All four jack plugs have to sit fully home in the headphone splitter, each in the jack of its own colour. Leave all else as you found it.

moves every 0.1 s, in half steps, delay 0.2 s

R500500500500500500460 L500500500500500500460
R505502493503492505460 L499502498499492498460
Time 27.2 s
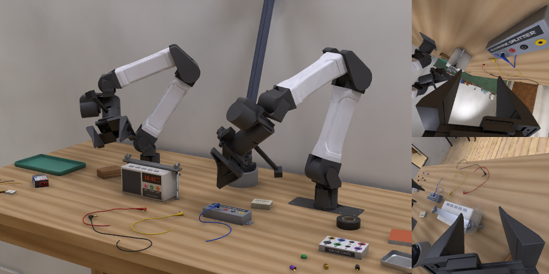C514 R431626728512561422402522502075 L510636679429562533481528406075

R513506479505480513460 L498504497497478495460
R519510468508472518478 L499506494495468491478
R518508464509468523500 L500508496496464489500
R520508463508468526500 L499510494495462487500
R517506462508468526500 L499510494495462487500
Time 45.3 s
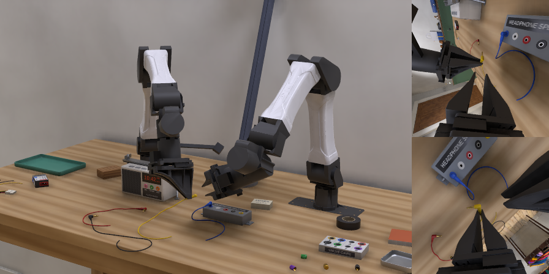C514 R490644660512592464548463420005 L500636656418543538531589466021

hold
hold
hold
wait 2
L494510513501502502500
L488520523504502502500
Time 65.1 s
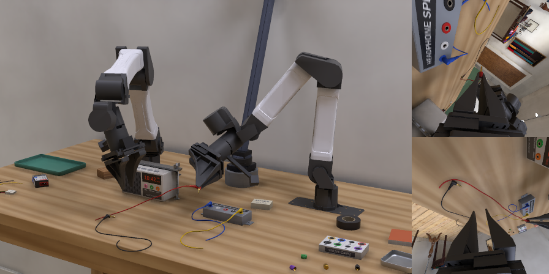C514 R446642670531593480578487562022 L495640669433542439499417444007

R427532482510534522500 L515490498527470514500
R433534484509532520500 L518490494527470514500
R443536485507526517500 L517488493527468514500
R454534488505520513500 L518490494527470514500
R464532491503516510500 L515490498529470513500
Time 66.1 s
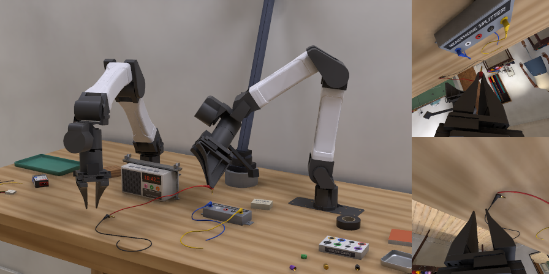C514 R426653666505599484594501533022 L504640668454561435542451424007

L513496499530472515500
L514496501530472515500
L514496501527472514500
L512496500530470515500
L513498499530470515500
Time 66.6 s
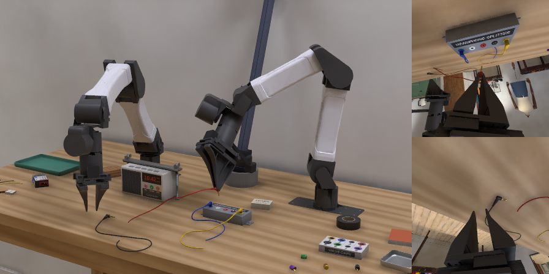C514 R426655666505599484594500533022 L508641668462571441564474428007

L516504500529470513500
L520510502529472513500
L515516503526476513500
R495512503503502501500 L513520502519480510500
L507524500512486505500
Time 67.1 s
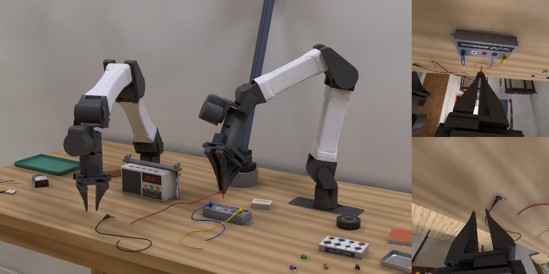C514 R426655666505599484594500533022 L512643668468581451582499443007

L505524501508492502500
L503520501
hold
hold
hold
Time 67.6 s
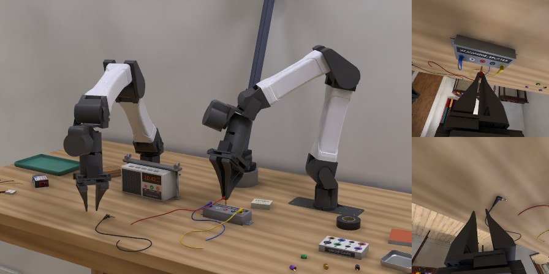C514 R426655666505599484594500533022 L513647668468583454586504448007

hold
R504502502503514501500 L502512499
R513494502500526500500 L503518498
R514488504500536500500 L503518498
R517486502499538503500 L502516499501498497500
R522482501499538503500
R523480500498538504500 L499508498502500499500
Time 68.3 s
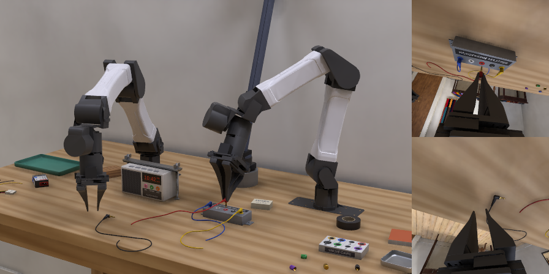C514 R428655667503599485599500516022 L513649668469583454586504449007

R520482502497538502500
R518488503497536502500
R514496504497528502500
R510502501499520503500
R507506500499512503500
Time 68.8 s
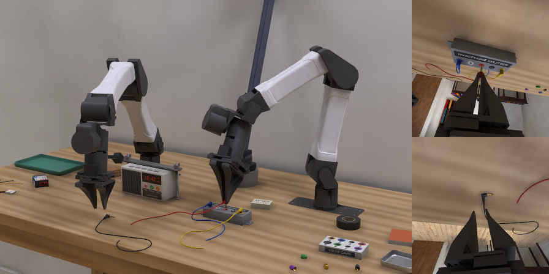C514 R433653667497599485599501485022 L513649668469584455586504449007

R504508500498506501500
R503508501
hold
hold
L500504500
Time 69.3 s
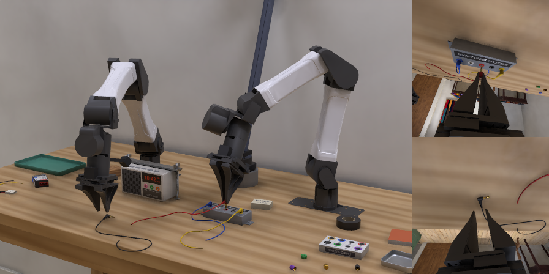C514 R434656668495599485597502478022 L513649668469584455586504449007

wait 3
L500508500
L503510501
L503512501
L503514501
L508518502501500495500
L514520504502500492500
L515518503
